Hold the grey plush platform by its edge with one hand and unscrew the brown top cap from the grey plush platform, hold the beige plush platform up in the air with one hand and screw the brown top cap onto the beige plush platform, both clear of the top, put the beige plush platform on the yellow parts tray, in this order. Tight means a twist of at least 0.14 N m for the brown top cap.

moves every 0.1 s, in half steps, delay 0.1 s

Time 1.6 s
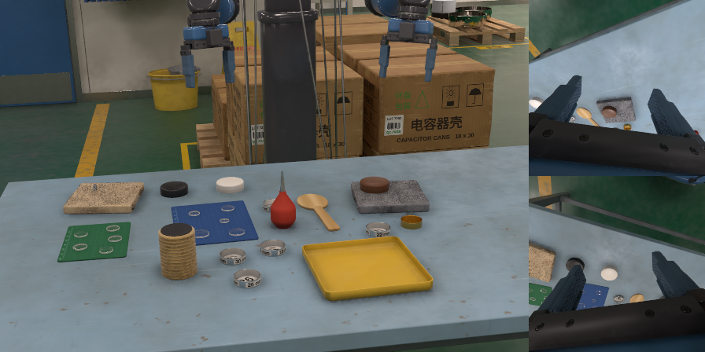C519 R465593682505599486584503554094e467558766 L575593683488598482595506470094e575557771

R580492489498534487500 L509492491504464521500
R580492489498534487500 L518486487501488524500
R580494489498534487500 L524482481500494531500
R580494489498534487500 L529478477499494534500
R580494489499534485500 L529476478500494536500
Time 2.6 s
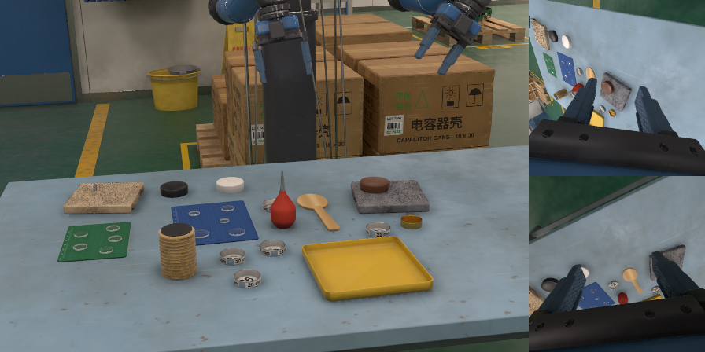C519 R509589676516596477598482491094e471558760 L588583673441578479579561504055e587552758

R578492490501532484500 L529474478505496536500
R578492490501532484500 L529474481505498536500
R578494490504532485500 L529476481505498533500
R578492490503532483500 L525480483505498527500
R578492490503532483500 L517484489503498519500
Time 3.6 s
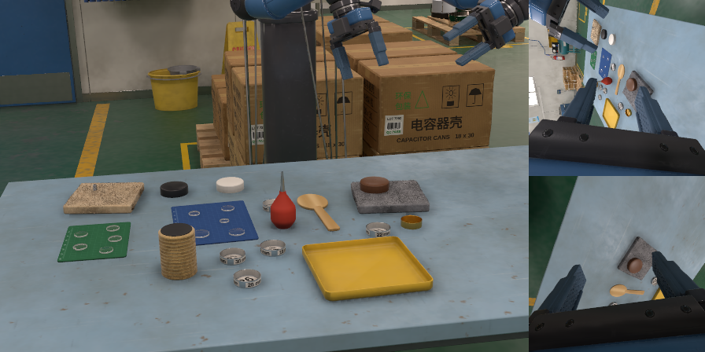C519 R553585670527591469565459436094e486553748 L598575666416550480548587511055e603542745

R540494495504516489500
R521496498
R506498499499502498500
L498498501
hold
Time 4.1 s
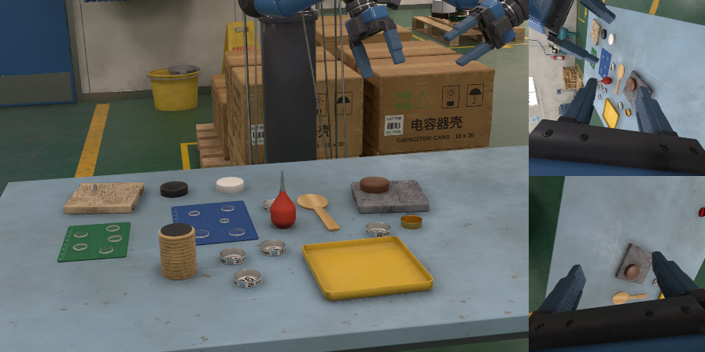C519 R561585669529590468555456429094e491551745 L598575666416550480549587511055e603542745

hold
B502501499
B506502496
B511504491
R501502497 B516506487
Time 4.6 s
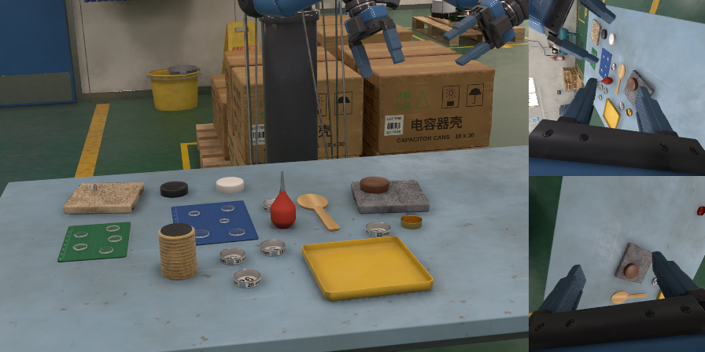C519 R560584668529590467554456429094e491551744 L597574665415550481549587511055e603542743

B521509484
B525510481
B528511478
B530511476
B532512475
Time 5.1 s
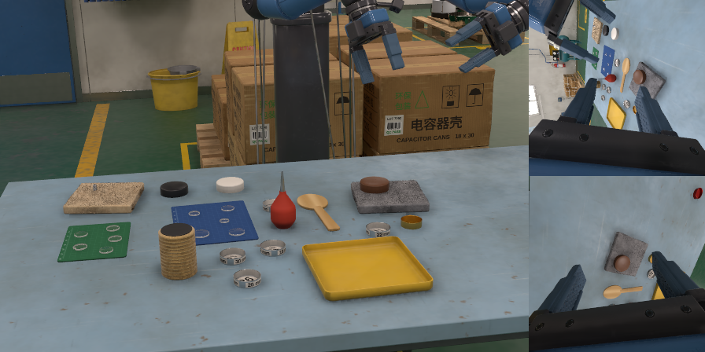C519 R558585652527590465549456425094e494551735 L595575646414550487549587507055e606542726

B532512475
B532512476
B530511477
B527511478
B524510481
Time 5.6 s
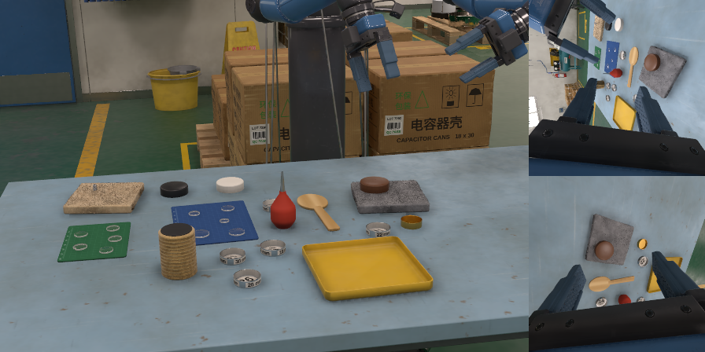C519 R553585632524590463542456420094e497551721 L589575623413550495550587503055e607542702

B520508485
B515505488
B510504492
hold
hold
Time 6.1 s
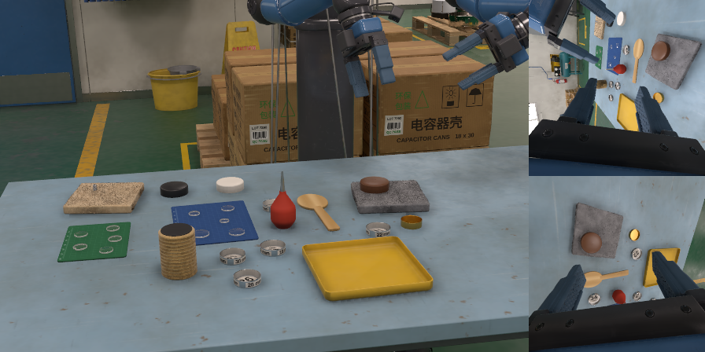C519 R550585623522590462538456418094e498551713 L585575612413550500550587501055e607542688

hold
hold
hold
hold
hold
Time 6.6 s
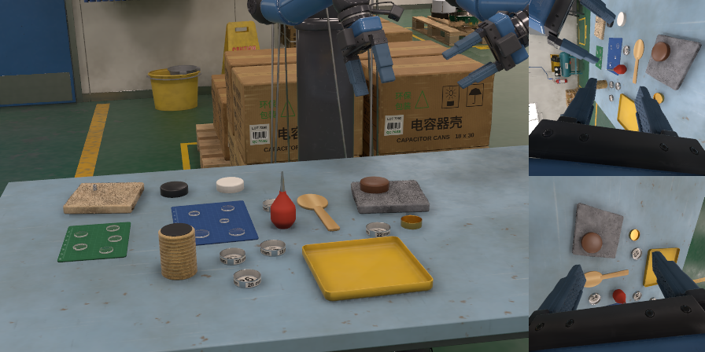C519 R550584623522590462538456419094e498551713 L585574613413550499550587500055e607542688

R500504500 L500504500
R501514502e500516500 L501514502e500514500
R499526503e500530500 L499526503e500530500
R498536501e500538500 L498536501e500540500
R499546498e500540500 L499546498e500540500
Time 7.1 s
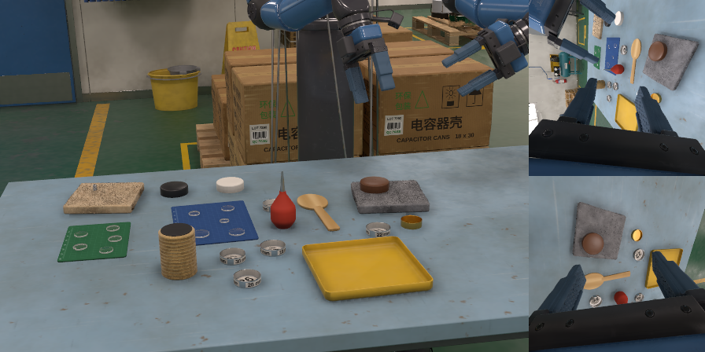C519 R550588623522590462538456419094e498555713 L585578613413550499550587500055e607545687

R500550500e499542503 L502550499e500540500
R500544500e500540500 L500544500e500540500
R501538502e500540500 L500538500e500540500
R501540502e500540500 L501540502e500540500
R500538500e500540500 L501538502e500540500
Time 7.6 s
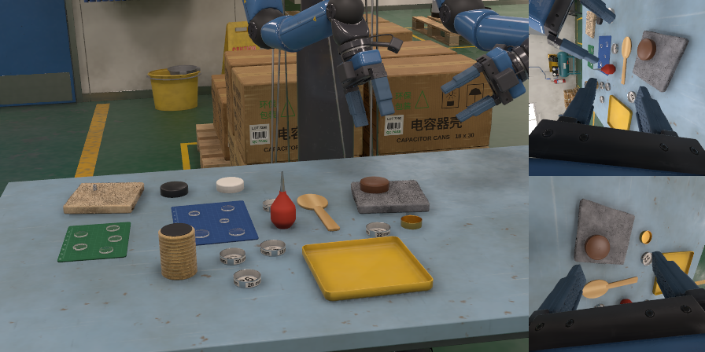C519 R550602623522590462538456419094e498566713 L585592612413550499550587500055e607556687

R500538500e500540500 L500538500e500540500
R500538500e500540500 L500538500e500540500
R500540500e500540500 L500540500e500540500
R500540500e500540500 L498540501e500540500
R498538501e500540500 L498538501e500540500
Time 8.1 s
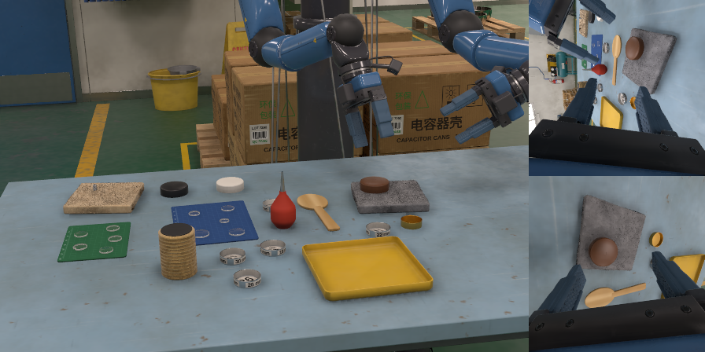C519 R550612623522590462538456419094e498577713 L585602612413550499550587500055e607568687

R498538501e500540500 L500538500e500540500
R501540502e500540500 L501540502e500540500
R501538502e500540500 L500538500e500540500
R500530500e501540497 L500530500e500540500
R500518500e501532497 L500518500e500534500
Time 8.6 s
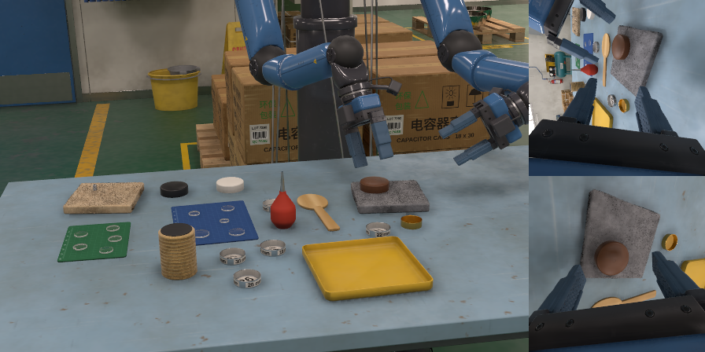C519 R550624623522590462538456419094e498589713 L585614612413550499550587500055e607579687

R500506500
hold
hold
hold
hold
